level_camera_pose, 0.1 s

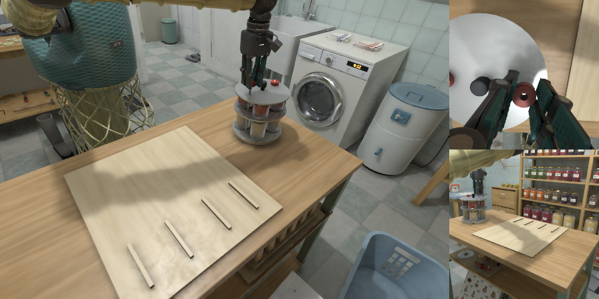R 99 333 735, 0 100 0, -89 0 -45, 26. Base. Camera 565, 2 65 76, 100 -3 0
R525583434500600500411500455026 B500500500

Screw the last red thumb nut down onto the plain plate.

R524585434500600500411500455020
